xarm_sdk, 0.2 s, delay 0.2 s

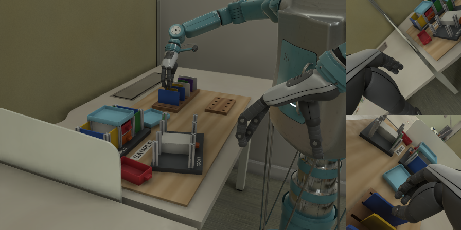R 434 -449 858, 3 6 -100, 49 87 7, 12, tips 15 33 124, 24 61 125, 6 60 125. L 329 362 1022, 0 0 -100, -87 50 0, 96, tips 15 12 123, 21 -106 124, 4 -106 125. Base. Camera 561 808 1278, -11 -91 -40, -99 11 2
right.set_servo_cartesian([434.3, -448.6, 857.6, 176.2, -0.2, 150.8])
right.set_gripper_position(110)
right.move_thumb(14.6, 33.2, 124.4)
right.move_index(24.0, 60.8, 125.5)
right.move_middle(6.3, 60.4, 124.8)
left.set_servo_cartesian([328.6, 361.8, 1021.6, 179.8, -0.1, -120.1])
left.set_gripper_position(850)
left.move_thumb(15.2, 12.0, 123.1)
left.move_index(21.2, -105.7, 124.2)
left.move_middle(4.1, -106.2, 125.3)
base.move(0.0, 0.0, 0.0)

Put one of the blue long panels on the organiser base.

right.set_servo_cartesian([434.3, -448.7, 853.6, 177.0, 0.2, 150.7])
right.set_gripper_position(111)
right.move_thumb(14.8, 33.6, 124.4)
right.move_index(23.9, 60.8, 125.4)
right.move_middle(6.3, 60.4, 124.7)
left.set_servo_cartesian([328.7, 361.8, 1021.5, 179.7, -0.1, -120.1])
base.move(0.1, 0.0, 0.0)
